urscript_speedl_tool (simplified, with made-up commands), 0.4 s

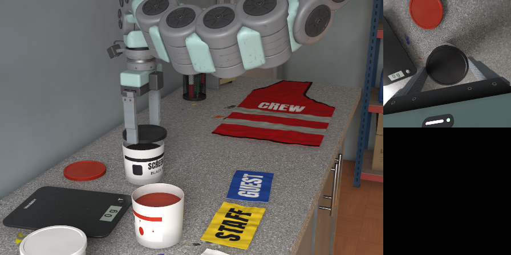R -109 420 1138, 0 100 0, 38 0 92, 100. Base. Camera 539, 0 34 94, 100 0 0

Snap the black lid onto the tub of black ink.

speedl(in_tool([0.003, -0.004, 0.002, 0.00, 0.00, 0.00]), a=5)
rq_move(46)
set_base([0.000, 0.000, 0.000])
